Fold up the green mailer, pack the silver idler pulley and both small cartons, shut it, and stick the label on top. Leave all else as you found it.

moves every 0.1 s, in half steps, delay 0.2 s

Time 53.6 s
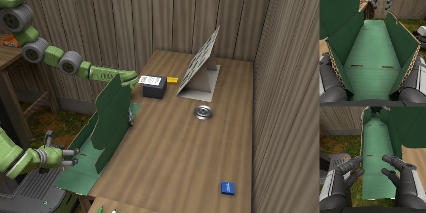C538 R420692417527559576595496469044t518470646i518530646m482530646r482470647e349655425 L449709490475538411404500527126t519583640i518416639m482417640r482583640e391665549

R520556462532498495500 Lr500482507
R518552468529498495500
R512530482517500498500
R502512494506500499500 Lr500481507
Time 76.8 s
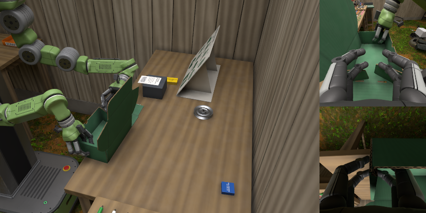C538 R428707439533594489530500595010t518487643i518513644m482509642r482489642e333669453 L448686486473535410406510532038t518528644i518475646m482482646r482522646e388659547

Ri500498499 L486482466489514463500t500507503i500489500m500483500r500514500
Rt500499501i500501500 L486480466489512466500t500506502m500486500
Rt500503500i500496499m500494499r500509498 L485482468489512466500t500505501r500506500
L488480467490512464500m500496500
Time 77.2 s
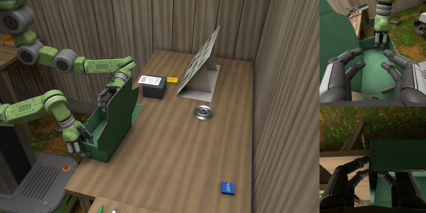C538 R428708439532594490530500595010t518487643i518512643m482510643r482488643e333669453 L446682479474535410415535539054t518534645i518464646m482468647r482534646e385661545

L488482467490512464500
L488480467489512466500
L487484464489512466500m500499500
L490486461490512464500
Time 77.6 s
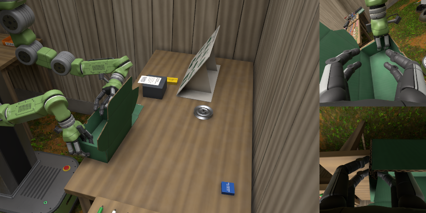C538 R428708439532594490530500595007t518488644i518511643m482509643r482488644e333669453 L444679472475536410430558542059t518537646i518462646m482463647r482538646e383663542

L492488453490512464500
Ri500498499 L494492447492512465500
L496494441489512466500
L497498439489510466500
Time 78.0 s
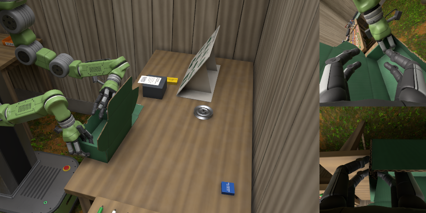C538 R428708439532594489530500595007t518488644i518511643m482509643r482488644e333669453 L442676463476536410451576543060t518538646i518462646m482463647r482538646e383664539

Rm500494498 L497498436490510464500
L497498436490510464500
L497498436490512464500
L497498436490512464500
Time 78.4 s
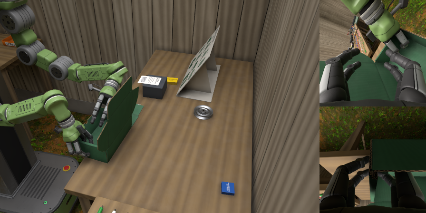C538 R428708439532594489530500595007t518488644i518512643m482509643r482488644e333669453 L442676450477535409475588540060t518538646i518462646m482462647r482538646e385665534

L498502435491510467500
L500506433492510468500
L500518436495506478500
L499528443496502489500
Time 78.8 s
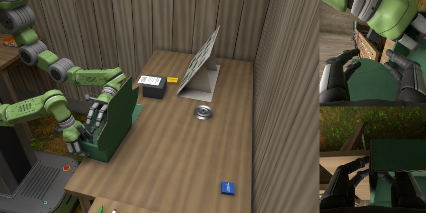C538 R428708439532594489530500595007t518488644i518512643m482509643r482488644e333669453 L441676437478534409500594535060t518538646i518462646m482462647r482538646e387664527

L499524463
L498510486
hold
hold
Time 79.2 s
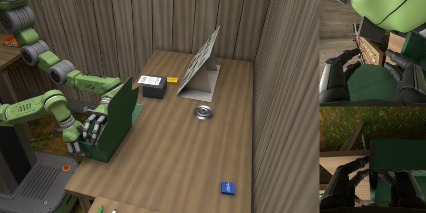C538 R428708439532594490530500595007t518489644i518512643m482509643r482488644e333669453 L442680426478534408508594533060t518538646i518462646m482462647r482538646e389663523

R499502502
hold
hold
L499498504
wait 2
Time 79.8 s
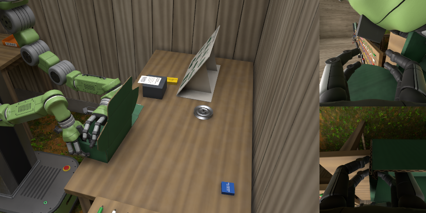C538 R428708439532594490530500595007t518489644i518512643m482509643r482488644e333669453 L442680427479534408508594533060t518538646i518462646m482462647r482538646e388663523

hold
L499514502
Re506510499 L499530502e500500500
L499540502
L498546499r500507501
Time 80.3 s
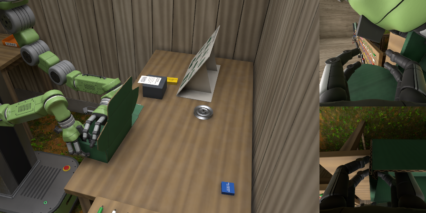C538 R427708439532594490530500595007t518489644i518512643m482509643r482488644e333670453 L442682427479534408508594533060t518538646i518462646m482462647r482534646e388663523

Ri500497499 L498554499t500502501r500514502
Rr500510496 L497560498t500507501r500520502
L496554499t500513502r500524502
Rr500512495 L497542500t500520503r500531503
